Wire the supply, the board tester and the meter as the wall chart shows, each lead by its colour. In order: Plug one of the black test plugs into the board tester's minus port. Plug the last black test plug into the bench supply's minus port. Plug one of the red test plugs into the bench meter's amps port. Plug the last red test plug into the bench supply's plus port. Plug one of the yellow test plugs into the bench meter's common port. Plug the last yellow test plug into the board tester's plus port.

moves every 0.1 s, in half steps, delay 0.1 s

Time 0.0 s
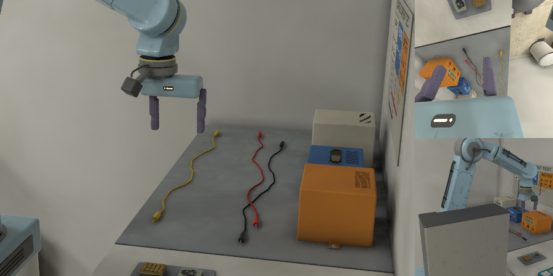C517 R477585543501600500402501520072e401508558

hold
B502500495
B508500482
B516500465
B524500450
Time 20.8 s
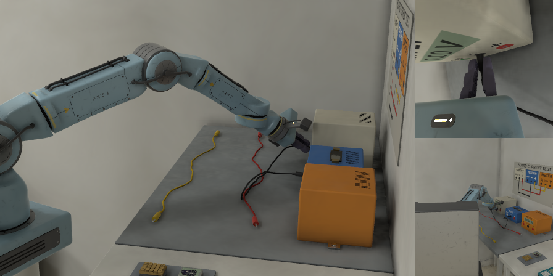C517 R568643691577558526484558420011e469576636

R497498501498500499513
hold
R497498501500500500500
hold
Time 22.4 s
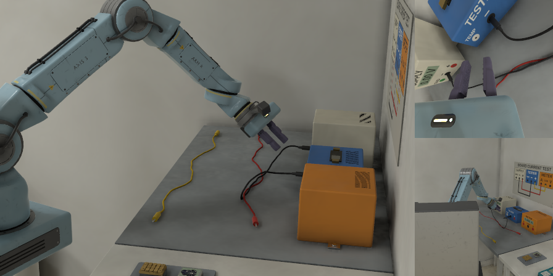C517 R544630653568566469435535432024e453548635

R456500387486544517500
R456498387488542517500
R456500389490544518500
R458500388492544518500
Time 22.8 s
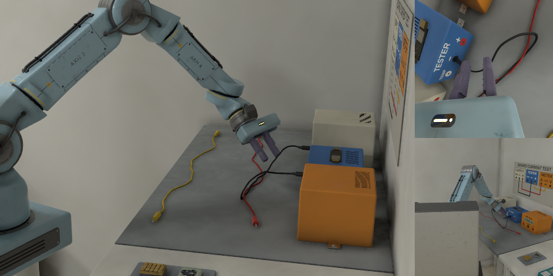C517 R534630629547569445414521453024e453544630

R458504390494544519500
R462516397496542520500
R467530405496538518500e536518459
R480540431498528514500e537526470
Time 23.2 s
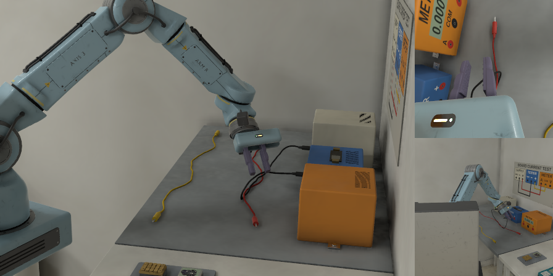C517 R526631606518570431402508482024e457543623

R492542460499518508500
R497532484
R500512494499502502500
hold
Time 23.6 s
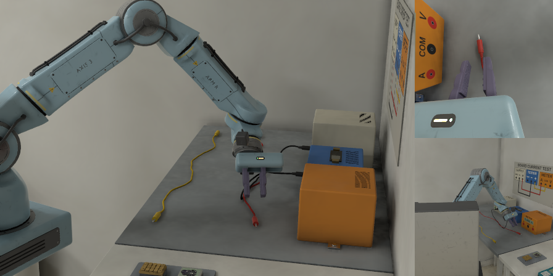C517 R523639596503570429400501497024e463548619

R500500500
R500502500
R502514488
R504528474
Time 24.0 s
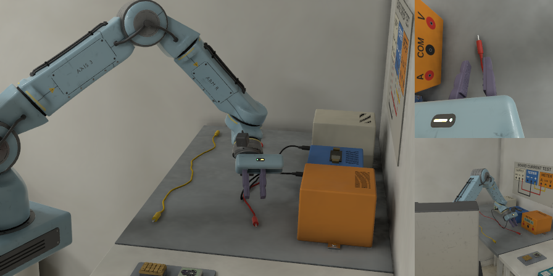C517 R523640596502570429400500497024e463549619

R503538465502502501500
R502540467
R502530473
R502518482
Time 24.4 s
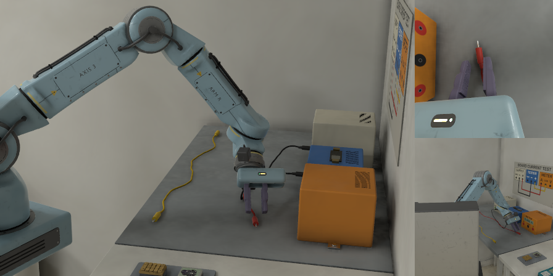C517 R524647589501571429400500498024e467552616

R501508492
hold
R500500500
R500500500500498500476
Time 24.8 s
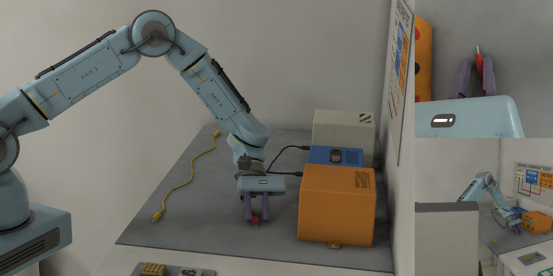C517 R524649587502571429400500498024e468554616

hold
hold
hold
hold
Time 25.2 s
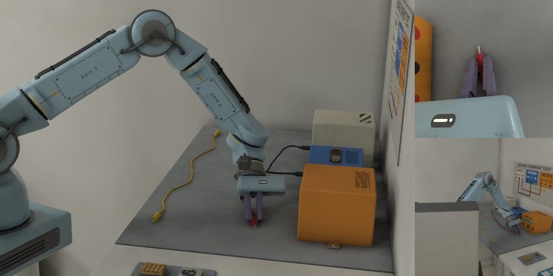C517 R524649587502571429400500497011e468553616

hold
hold
hold
R491474482500494500500
R479450460501484503500
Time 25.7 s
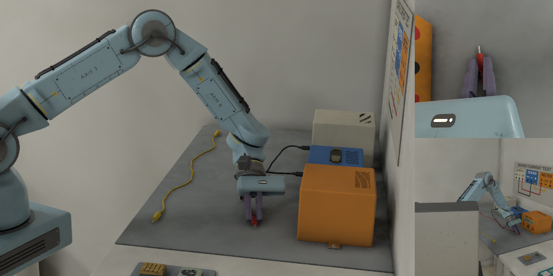C517 R524649587503571429400500496011e468553616

R466448430505472504500
R457464406506462506500
R450478396508458507500
R450484400510460509500e459442430
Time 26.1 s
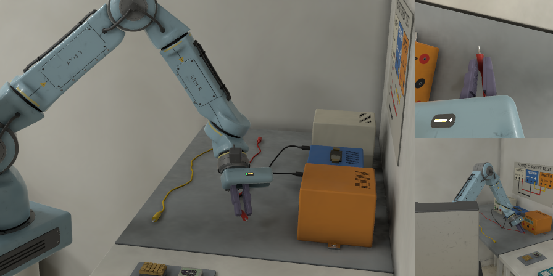C517 R516639570516573434404497473011e459539607

R459478419510466509500
R473466447508470507500
R492458485504474506500
R512458521502476507500
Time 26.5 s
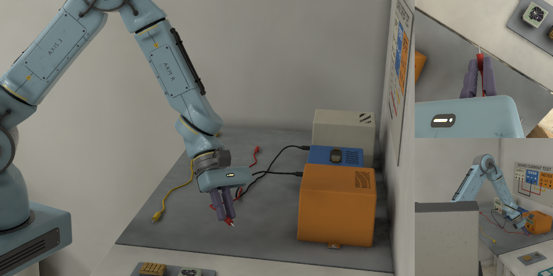C517 R508633555528578444414494449011e450527594

R533474561498468506500
R549492589497460503500
R556504606494456500500
R558510613490452497500
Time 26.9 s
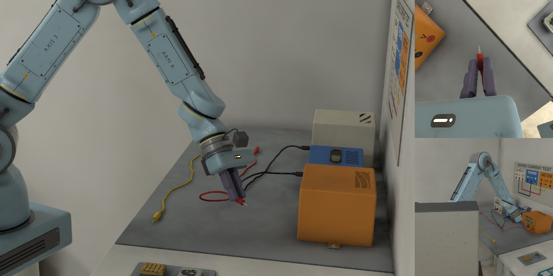C517 R516629569538579452431490429011e446524595

R560512614487450494500
R564516609487450489500e521530553
R569530587490454491500
R573542566494458494500
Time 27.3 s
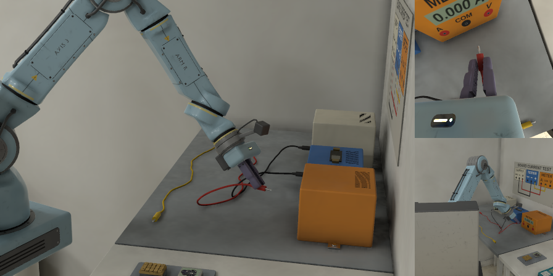C517 R530632593558572463460485409011e449529607

R566546536495468496500
R553542513497478497500
R530526499
hold
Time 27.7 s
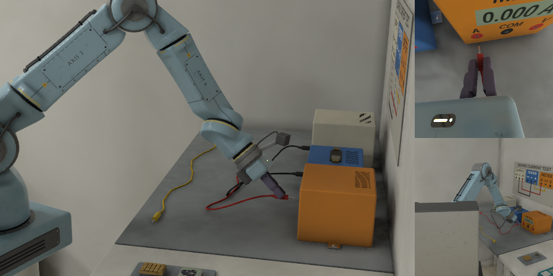C517 R542641600567570473480483404011e459539610

hold
R499500497500500500500
R501500498
hold
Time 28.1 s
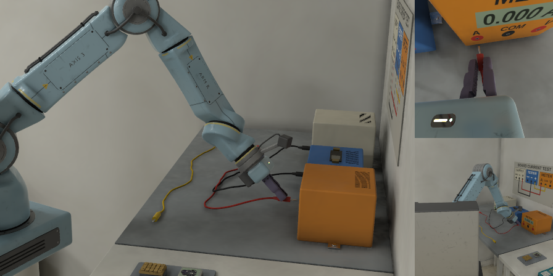C517 R543642600567570474480483404011e460540609

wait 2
R504500499
R509502499
R511502499
R511500499
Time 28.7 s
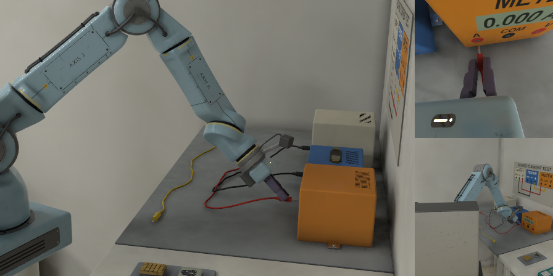C517 R544642600567570474480483404011e461541609

R511498499
R509500497
R509500497
R509500497
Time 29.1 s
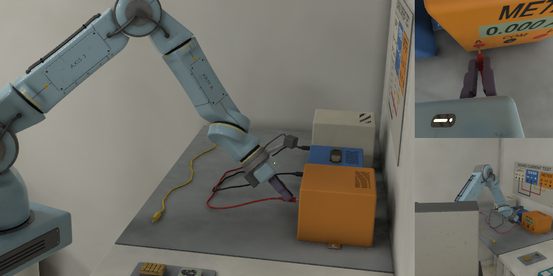C517 R546642600567570474480483404011e461542609

R511500497
R513500498
R513500498
R513500498
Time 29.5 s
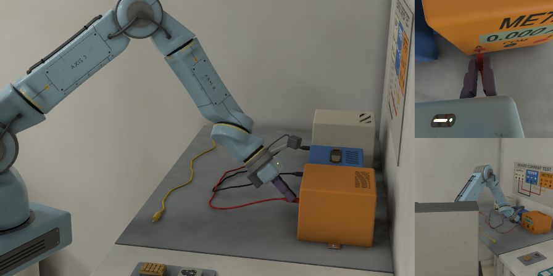C517 R548642599567570474480483404011e462543610

R516500495
R519500493
R523500493
R521500492
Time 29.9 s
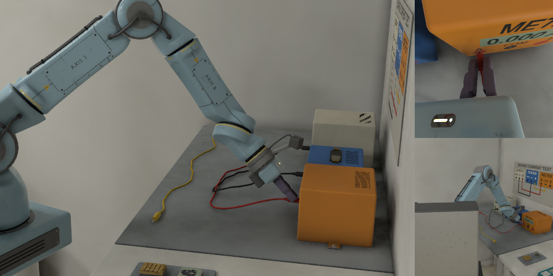C517 R549642599566570474480483403011e462543610

R514500496
R509500497
R504500499
R500500500
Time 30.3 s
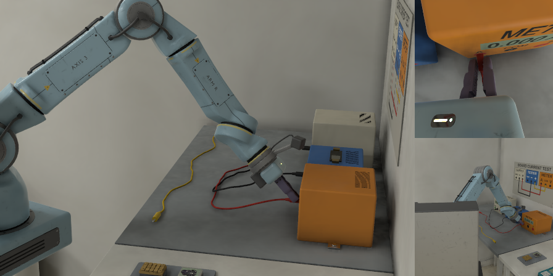C517 R549642599566570474481483403011e463544610

R497500501
hold
hold
R497500501500500500513
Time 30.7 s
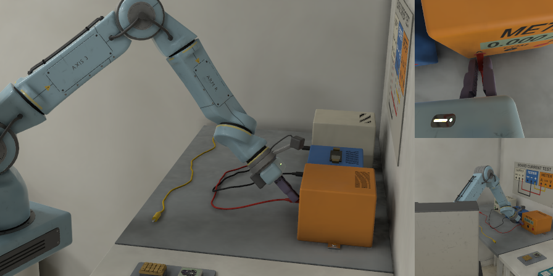C517 R549642599567570474480483404011e463544610

hold
hold
hold
R490486505502496501500
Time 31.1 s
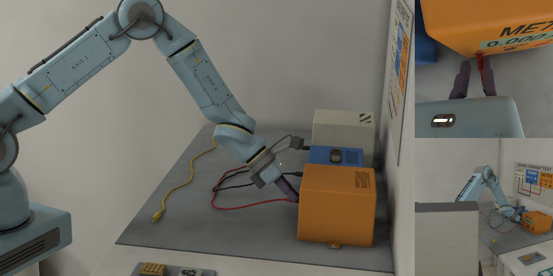C517 R549642599567569474480483404024e463544610

R473462512502488501500
R462444534502476501500
R461444561505462504500
R472458588506452508500
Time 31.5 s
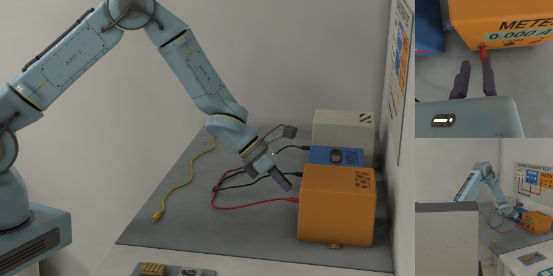C517 R544635602569570481489484402024e457536607

R483476604505450512500
R494492618502448513500
R498500623502446513500
R502504625502446513500
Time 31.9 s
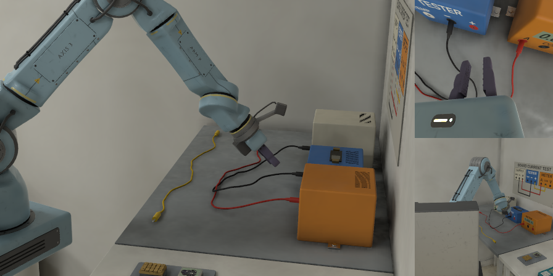C517 R540628624565575508527487404024e452531605

R503502623503446511500
R501502622504446506500
R501502620506446502500
R500502618508446501500
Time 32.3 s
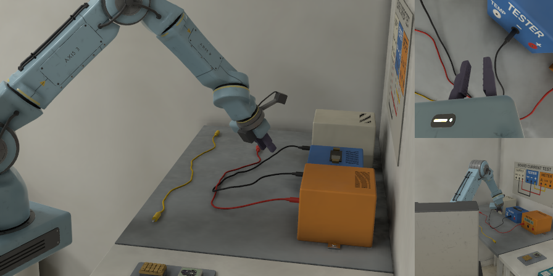C517 R539629651551579534564492423024e455536611

R499502621513446500500
R502504618515448499500
R502506618515448499500
R502514612513448500500e550586520
